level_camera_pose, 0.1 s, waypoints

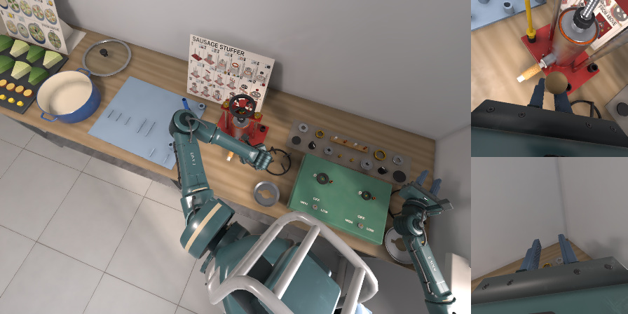R 679 750 213, 65 10 75, 76 0 -66, 35. L 62 953 403, -23 81 54, 92 0 39, 19. Base. Camera 1081, 2 93 36, 100 -2 0
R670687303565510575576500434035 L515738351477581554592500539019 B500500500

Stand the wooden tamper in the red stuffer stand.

R669687303565510575575500434035 L515738351478580555592499539000
